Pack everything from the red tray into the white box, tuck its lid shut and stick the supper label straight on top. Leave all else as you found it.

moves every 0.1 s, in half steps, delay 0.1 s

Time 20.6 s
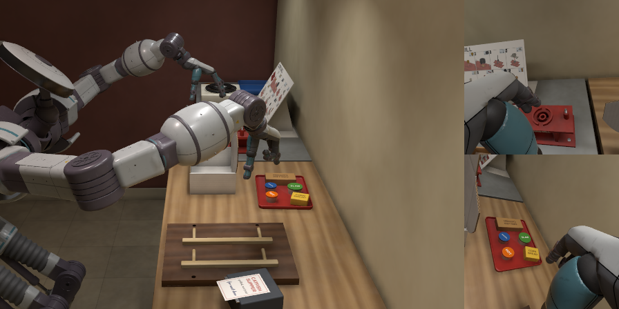C523 R530664604499600501567500575085t521486652i521629653m509555593e427635515 L481659768516594470412500453119t522514652i530370654m506370654e352657813

R500500500
hold
hold
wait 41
B508499507
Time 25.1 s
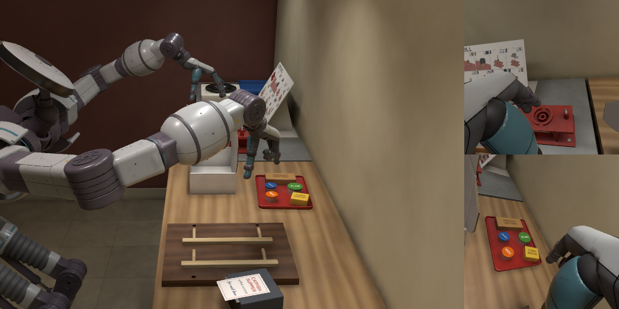C523 R530664604500600500566500575085t521486652i521629653m509555593e427634516 L480659768516594470412500453119t522514652i530370654m506370654e352657813

B523497520
B538495532
B546494538
B545495537
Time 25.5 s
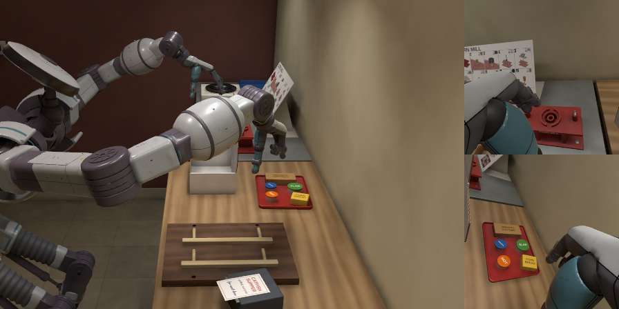C523 R539663614501600500562499578085t521486652i521629653m509555593e442634520 L481658775518594471415501448119t522514652i530370654m506370654e351657813

B535496529
B518498515
hold
hold
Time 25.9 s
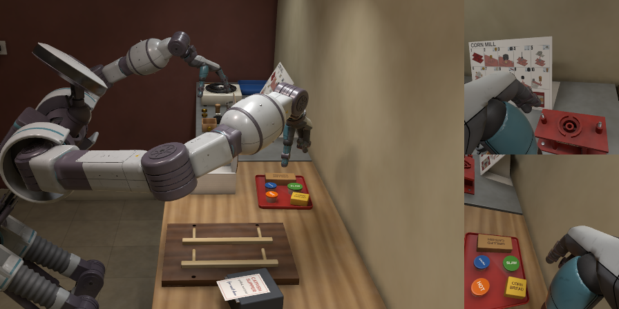C523 R559665632499600500555501583085t521486652i521629653m509555593e468634530 L487660787520594472419499441119t522514652i530370654m506370654e351657813

hold
hold
hold
hold
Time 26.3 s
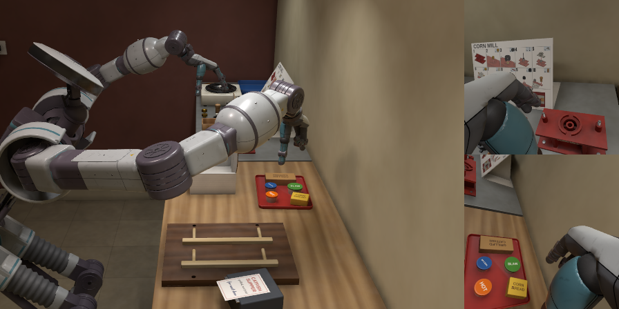C523 R556664631500600500556500583085t521486652i521629653m509555593e466634529 L484659786520594472419500441119t522514652i530370654m506370654e351657814

hold
hold
hold
hold
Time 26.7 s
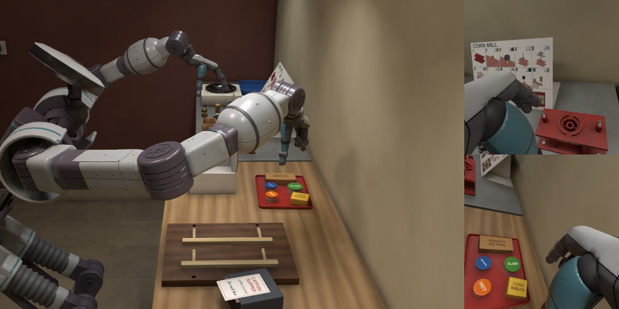C523 R556664631500600500556500583085t521486652i521629653m509555593e466634529 L485659786520594472419500441119t522514652i530370654m506370654e351657814

hold
hold
hold
hold
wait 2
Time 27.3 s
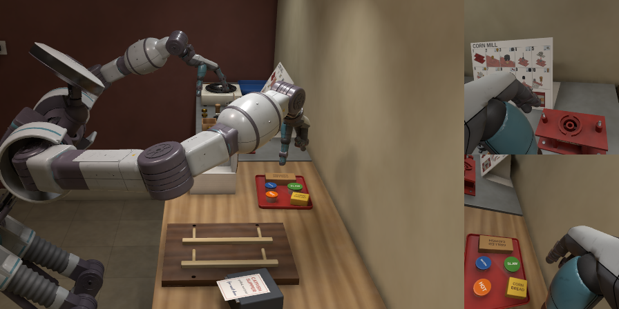C523 R557664631500600500556500583085t521486652i521629653m509555593e466634529 L485659786520594472419500441119t522514652i530370654m506370654e351657814

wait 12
R501502503i500497501
R498510518500494500500t500503501i500489502
R497520538498488499500t500507502i500486502
R495530556498482499500t500510501i500487501
R493536569498478499500t500511501i500489500e526514545
